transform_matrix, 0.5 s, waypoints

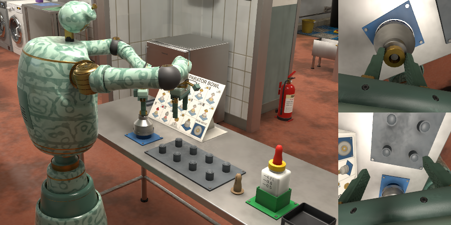R 473 -243 193, 0 1 -100, -81 -58 -1, 97. L 395 -30 134, 1 0 -100, -49 -87 0, 36. Base. Camera -401 -1679 873, 46 80 -38, 87 -49 1
right matrix: 0.582 -0.813 0.002 0.473 -0.813 -0.582 0.008 -0.243 -0.005 -0.007 -1.000 0.193; gripper: 0.097
left matrix: 0.873 -0.488 0.007 0.395 -0.488 -0.873 -0.002 -0.030 0.008 -0.002 -1.000 0.134; gripper: 0.036
base: 0.000 0.000 0.000

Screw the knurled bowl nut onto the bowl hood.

right matrix: 0.582 -0.813 0.002 0.473 -0.813 -0.582 0.007 -0.242 -0.005 -0.006 -1.000 0.194
left matrix: 0.424 -0.905 0.010 0.395 -0.906 -0.424 0.001 -0.028 0.003 -0.010 -1.000 0.135; gripper: 0.026
